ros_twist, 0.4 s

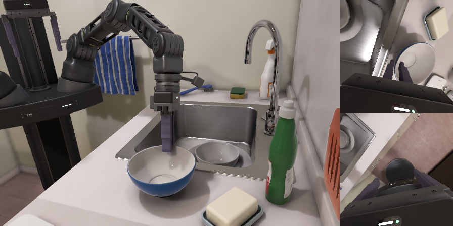R 321 -3 496, 1 0 -100, 0 -100 0, 110. L 716 193 242, 21 -23 -95, 65 -69 32, 17. Camera 1188 -104 560, -78 51 -37, 57 82 -7

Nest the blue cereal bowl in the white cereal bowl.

right_twist: {linear: {x: 0.000, y: 0.000, z: 0.000}, angular: {x: 0.00, y: 0.00, z: 0.00}}
right_gripper: {position: 0.110}
left_twist: {linear: {x: 0.000, y: 0.000, z: 0.000}, angular: {x: 0.00, y: 0.00, z: 0.00}}
left_gripper: {position: 0.000}
